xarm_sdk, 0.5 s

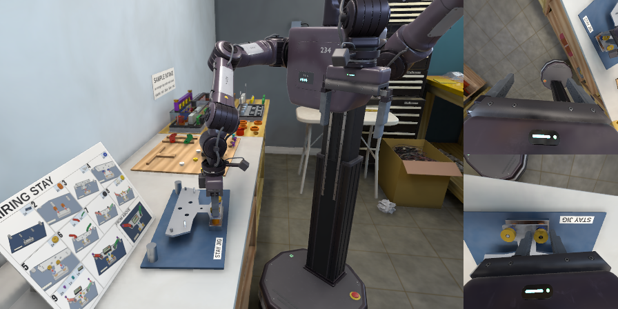R 574 -22 939, 0 -1 -100, 63 78 -1, 37. L 460 305 1247, 0 0 -100, 0 -100 0, 110. Base. Camera 1055 595 1441, -61 -69 -39, -74 67 -2
right.set_servo_cartesian([573.6, -22.2, 939.3, -179.7, 0.2, 141.1])
right.set_gripper_position(282)
left.set_servo_cartesian([460.1, 305.2, 1247.0, 179.9, 0.1, 0.0])
left.set_gripper_position(850)
base.move(0.0, 0.0, 0.0)

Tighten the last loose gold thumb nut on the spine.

right.set_servo_cartesian([573.8, -22.5, 939.1, -179.9, -0.3, 204.8])
left.set_servo_cartesian([460.5, 305.0, 1247.2, 180.0, 0.0, 0.0])
